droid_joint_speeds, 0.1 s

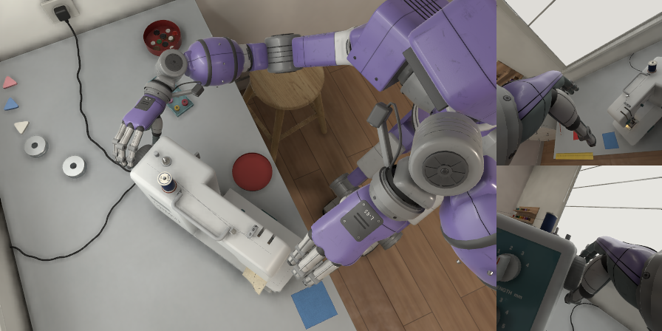R joints 45 43 13 78 107 -52 -53, 602 -390 234, 59 49 -65, 66 18 73, 80, tips 15 -1 124, 21 95 125, 4 95 125, -12 95 122. L joints 155 23 -77 93 91 -103 70, 467 19 540, 0 0 -100, -100 0 0, 96, tips 15 12 123, 21 -106 124, 4 -106 125, -13 -107 122. Torso joints 411. Camera 619 39 1144, -20 -27 -94, -79 61 -1

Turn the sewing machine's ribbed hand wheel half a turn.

[0.38, 0.46, -0.61, -0.02, -0.45, -0.16, 0.91, 0.16, 0.000, 0.000, 0.000, 0.000, 0.000, 0.000, 0.000, 0.000, 0.000, 0.000, 0.000, 0.000, 0.00, 0.00, 0.00, 0.00, 0.00, 0.00, 0.00, 0.00, 0.000, 0.000, 0.000, 0.000, 0.000, 0.000, 0.000, 0.000, 0.000, 0.000, 0.000, 0.000, 0.000]
